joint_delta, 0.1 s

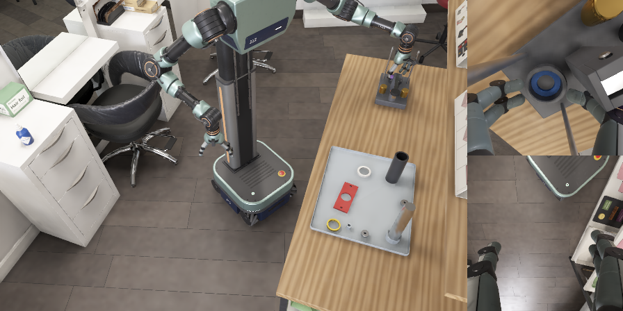R joints -49 31 119 22 -68 -34, 159 -338 816, 0 0 -100, 64 77 0, 126, tips 0 -75 146, 12 74 147, -12 74 147. L joints 7 53 65 -128 80 -116, 414 627 912, 2 3 -100, -11 -99 -3, 56, tips 0 37 134, 12 -36 135, -12 -35 135. Torso joints 850. Base. Camera 1142 -893 2129, -54 36 -77, 61 79 -6

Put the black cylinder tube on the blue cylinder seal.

Rt500500500i500500500m500500500 L480540549539522530501t500501501i500500500m500500501 B500500500
